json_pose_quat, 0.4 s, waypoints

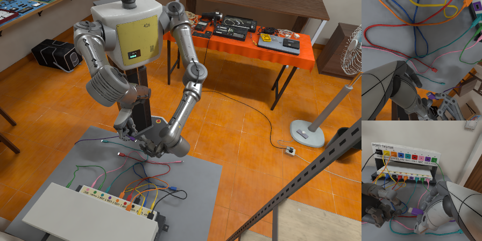R 409 -253 105, 44 6 -90, 28 -96 7, 2, tips 18 38 122, 19 65 123, 7 48 68, -11 47 60. L 459 -230 110, -94 -34 0, -3 9 99, 15, tips 16 -28 123, 17 -73 124, 7 -47 80, -11 -44 71. Base. Camera 998 -435 923, -50 42 -76, 60 80 4
{"right": {"position": [0.409, -0.253, 0.105], "rotation": [0.004, 0.963, 0.146, 0.228], "gripper": 0.002, "thumb": [0.018, 0.038, 0.122], "index": [0.019, 0.065, 0.123], "middle": [0.007, 0.048, 0.068], "ring": [-0.011, 0.047, 0.060]}, "left": {"position": [0.459, -0.230, 0.110], "rotation": [0.598, 0.558, -0.435, -0.377], "gripper": 0.015, "thumb": [0.016, -0.028, 0.123], "index": [0.017, -0.073, 0.124], "middle": [0.007, -0.047, 0.080], "ring": [-0.011, -0.044, 0.071]}, "base": [0.000, 0.000, 0.000]}

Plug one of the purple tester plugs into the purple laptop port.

{"right": {"position": [0.410, -0.253, 0.105], "rotation": [0.005, 0.963, 0.143, 0.229], "gripper": 0.000, "thumb": [0.022, 0.046, 0.119], "index": [0.019, 0.056, 0.119]}, "left": {"position": [0.458, -0.229, 0.110], "rotation": [0.597, 0.558, -0.437, -0.376], "gripper": 0.016, "thumb": [0.016, -0.029, 0.123], "index": [0.017, -0.074, 0.123], "ring": [-0.011, -0.044, 0.070]}}
